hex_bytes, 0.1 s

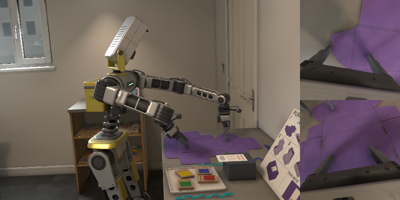R 167 547 1684, 70 72 -2, -3 0 -100, 109. L 409 547 1779, 5 100 -5, -16 -4 -99, 110. Base. Camera 565, -1 18 98, 100 6 0

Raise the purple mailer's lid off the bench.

8008008008008008000007FC8027F48018907FA000800800800
